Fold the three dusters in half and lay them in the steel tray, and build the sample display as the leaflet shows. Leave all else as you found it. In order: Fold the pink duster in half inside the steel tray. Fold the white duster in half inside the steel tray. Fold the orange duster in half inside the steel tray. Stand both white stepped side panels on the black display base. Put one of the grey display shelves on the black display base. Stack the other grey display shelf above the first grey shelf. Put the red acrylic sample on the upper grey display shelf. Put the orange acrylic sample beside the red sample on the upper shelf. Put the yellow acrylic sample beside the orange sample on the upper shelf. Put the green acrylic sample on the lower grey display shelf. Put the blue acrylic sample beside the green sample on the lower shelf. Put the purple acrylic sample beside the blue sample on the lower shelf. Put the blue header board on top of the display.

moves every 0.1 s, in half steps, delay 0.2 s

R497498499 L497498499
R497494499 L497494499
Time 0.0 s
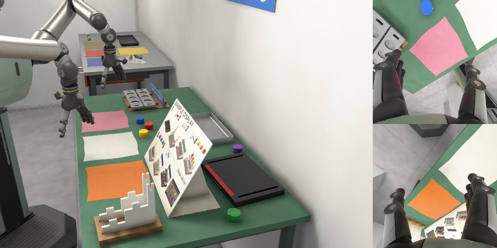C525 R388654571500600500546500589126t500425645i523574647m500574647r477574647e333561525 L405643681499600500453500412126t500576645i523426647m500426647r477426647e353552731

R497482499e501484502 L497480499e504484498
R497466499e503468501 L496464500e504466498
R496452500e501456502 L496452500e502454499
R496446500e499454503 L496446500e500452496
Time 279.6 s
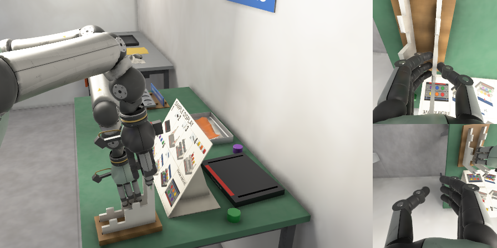C525 R476616427513599505466500594021t500480645i523518646m500519646r477519646e427538363 L454677483513599505467500594007t500513645i523488646m500488646r477488646e423559534

L496500502t500495498i500502499m500502499r500502499
Lt500486493i500507497m500506497r500505497e500498496
Lt500478489i500511496m500509496r500509496
Lt500477487i500512495m500511495r500511495
Lt500478488
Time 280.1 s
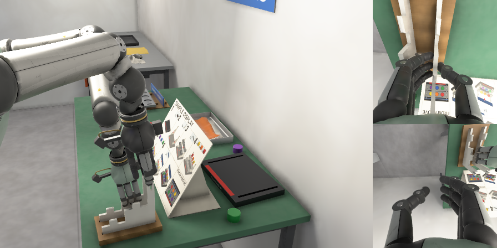C525 R476616427513599505466500594021t500480645i523518646m500519646r477519646e427538363 L454677483513599505467500594005t500512645i523489646m500490647r477490647e423559534

hold
hold
Rt500497500i500503500m500502500r500502500 L499496503
L499492503
L498486501
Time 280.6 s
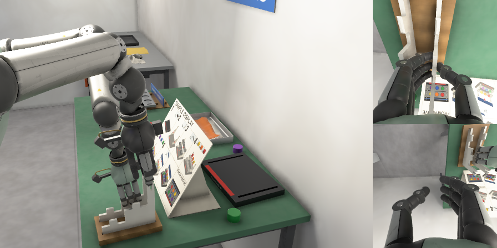C525 R476616427513599505466500594021t500480645i523518646m500519646r477519646e427538363 L454677483513599505467500594002t500510644i523489646m500490646r477490646e423559534

L496482502
L496480502
L496476502
R496500502 L496472502
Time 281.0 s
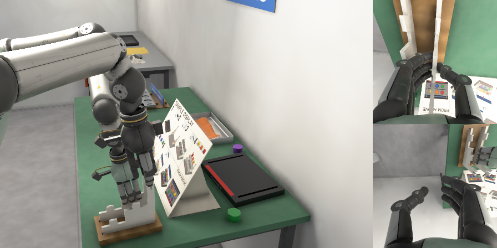C525 R477616427513599505466500594025t500477645i523521646m500521646r477521646e427538363 L454675483513599505467500594002t500510644i523489646m500490646r477490646e423557535

R496502502 L497468503
R496506502 L496464506
R495510504 L495458509e490470511
R495512504 L495452513e488468512
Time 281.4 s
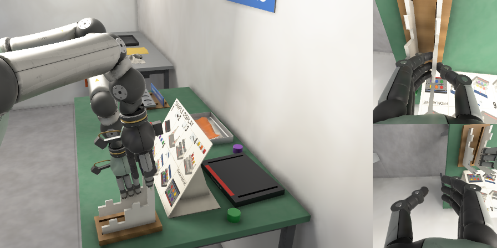C525 R476617427513599505466500594026t500477645i523521646m500521646r477521646e427538363 L454668484513599505467500594002t500510644i523489646m500490646r477490646e422554536

R494514507 L492448517e486466517
R493518510 L491448519e484466523
R491520515 L491450524e483466525
R487524526 L491456533e482470532
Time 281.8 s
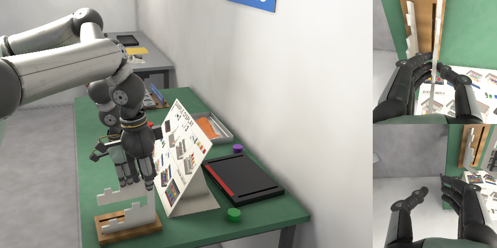C525 R476620428513599505466500594026t500477645i523521646m500521646r477521646e428539363 L454658486513599505467500594002t500510644i523489646m500490646r477490646e419547539

R482526537 L486462542e482474537
R476532548 L484466551e478476548
R473534556 L481468559e476478553
R471536562 L480472562e474480554
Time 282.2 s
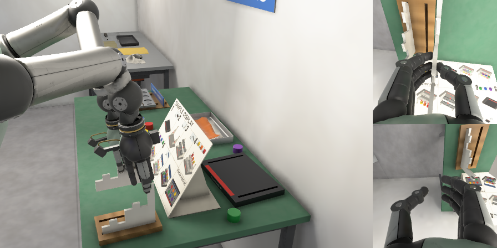C525 R474626434513599505466500594026t500477645i523521646m500521646r477521646e431540366 L451649494513599505467500594002t500510644i523489646m500490646r477490646e415540547

R471536562500500500500 L482474561e471480553
R472536559 L483474558t500480489i500512495e469482552
R473536556 L481474559e466484551
R476536553 L482478557e469488547
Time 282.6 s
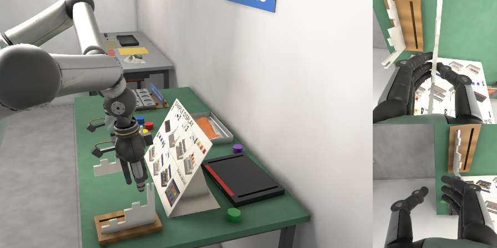C525 R468634447513599504466500594026t500477645i523521646m500521646r477521646e438539376 L448644507513599504467500594002t500510644i523489646m500490646r477490646e409535559

R478538548 L483482550e471490542
R482540541 L486486542e476494533
R485542535 L489490538e478496530
R488542532 L488490536
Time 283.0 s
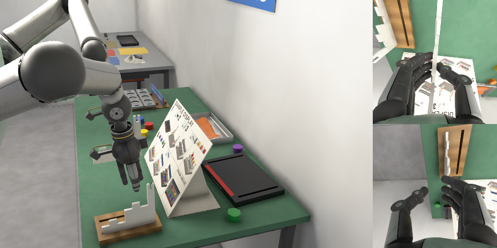C525 R464642457513599504466500594026t500477645i523521646m500521646r477521646e445541387 L445640517513599504467500594002t500510644i523490646m500490646r477490646e401531569

R489540529 L487492534
R488536527 L487492530
R489530525 L489492525
R492522517 L493494519
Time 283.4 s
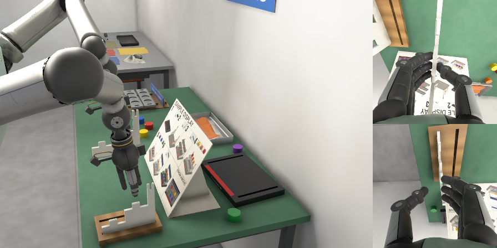C525 R461651464513599504466500594026t500477645i523521646m500521646r477521646e450545396 L443638525513599504467500594002t500510644i523490646m500490646r477490646e396531576

R495512509 L494496511
R497504503
hold
R497498499 L497498499
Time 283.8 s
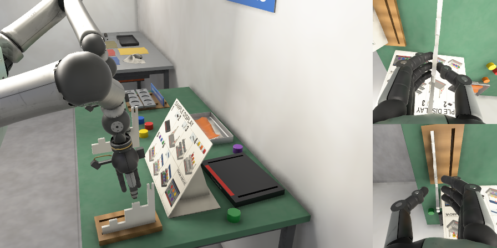C525 R460657469513599505466500594026t500477645i523521646m500521646r477521646e452548401 L441637529513599504467500594002t500510644i523490646m500490646r477490646e393531579

hold
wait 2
R497500499
R498500496
hold
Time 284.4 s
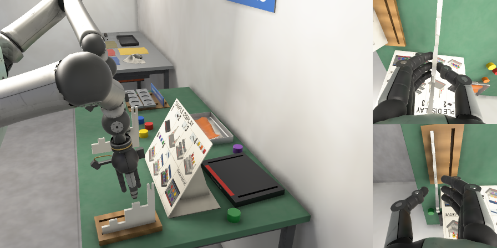C525 R460657469513599505466500594026t500477645i523521646m500521646r477521646e452548402 L441637529513599505467500594002t500510644i523490646m500490646r477490646e393531579

hold
hold
R498504501t500503500i500497500m500497500r500497500
R498510501t500503499i500499500m500499500r500499500
R501518502503500501500t500510497i500495499m500495499r500495499
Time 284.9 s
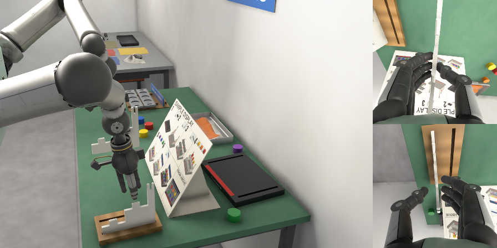C525 R460657468513599505466500594026t500477645i523521646m500521646r477521646e452549401 L441637529513599505467500594002t500510644i523490646m500490646r477490646e393531579

R502526504505500502500t500502500i500498500m500499500r500498500e505518498
R502534504505500502500t500505499i500497499m500497499r500497499e507522501
R502538504504498500500t500497502i500500501m500500501r500500501
R501538502504498500500
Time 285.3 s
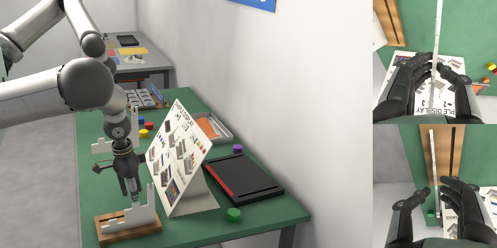C525 R461661469512599506466498594017t500483643i523518646m500518646r477518646e453551401 L441638529513599505467500594002t500510644i523490646m500490646r477490646e393531579

R501534502
R500532500e508536498
R498530501e508544494
R497526499
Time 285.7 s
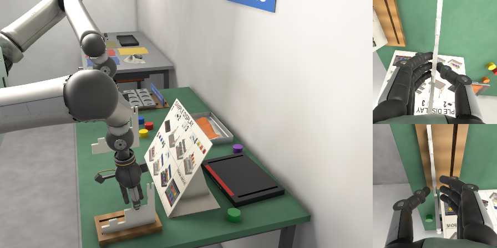C525 R461669470511599509465495594019t500481645i523518647m500518647r477518647e455557401 L441637529513599505467500594002t500510644i523490646m500490646r477490646e393531579

R497522499
R497516499
R497510499
hold
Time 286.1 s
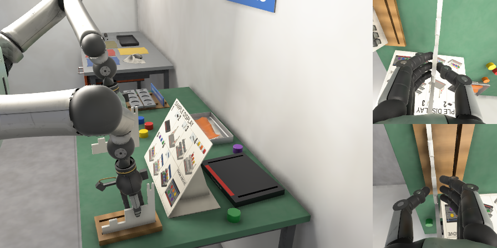C525 R462675470511599509465495594019t500480645i523518647m500518647r477518647e456564401 L441637529513599505467500594002t500510644i523490646m500490646r477490646e393531579

hold
Lt500481490i500513494m500512495r500512495
hold
Rt500502500i500497500m500498500r500498500
Rt500506500i500494500m500494500r500494500
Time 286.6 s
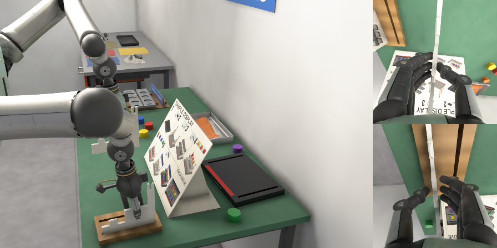C525 R461677470512599509465495594019t500480645i523518647m500518647r477518647e456565401 L441637529513599505467500594002t500510644i523490646m500490646r477490646e393531579

hold
Rt500506500i500494500m500494500r500494500
Rt500506500i500494500m500494500r500494500
Rt500506500i500494500m500494500r500494500
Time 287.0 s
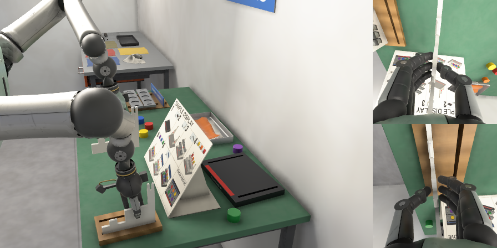C525 R461677470512599509465495594012t500484645i523514647m500514647r477514647e456565401 L441637529513599505467500594002t500510644i523490646m500490646r477490646e393531579

Rt500501500i500494500m500494500r500497500
Rt500506497i500497498m500497498r500497498
Rt500515492i500493496m500493496r500493496
Rt500523487i500490494m500490494r500489494
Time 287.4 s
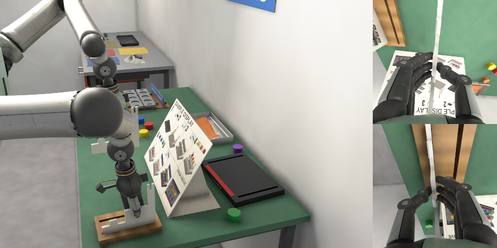C525 R461677470512599509465495594004t500487646i523509648m500509648r477510648e456565401 L441637529513599505467500594002t500510644i523490646m500490646r477490646e393531579

Rt500524487i500488495m500488495r500488495
Rm500488495
Rt500522488r500488495
Ri500488495
